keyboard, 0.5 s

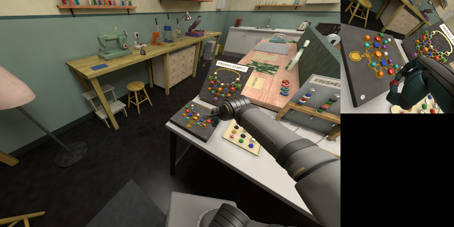R 208 412 380, 0 100 0, 15 0 99, 5, tips 15 26 90, 16 50 92, 5 37 53. Base. Head 8 42. Camera 528, 0 68 74, 100 0 0

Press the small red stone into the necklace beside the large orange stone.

> a28 f20 w33 q2 x5 B 0 -1 0.0
